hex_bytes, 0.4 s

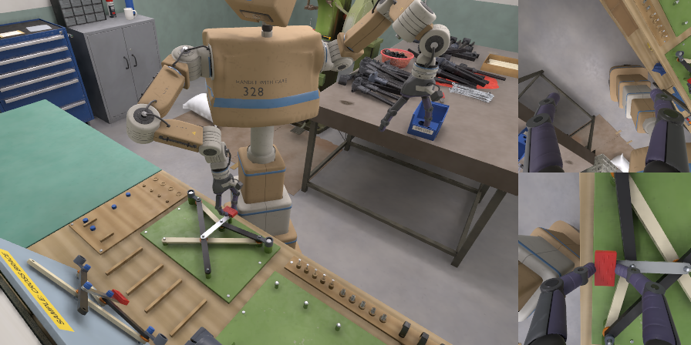R -84 834 849, 17 98 -14, -61 0 -79, 24, tips 0 -20 145, 0 21 146. L 437 455 828, 0 100 0, -97 0 -24, 126, tips 0 75 146, 0 -74 147. Base. Camera 900, 2 61 79, 100 -3 0

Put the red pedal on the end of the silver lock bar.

7F87FD837800800800EE1800800800800800800800800800800800800000800800800800800800800800800
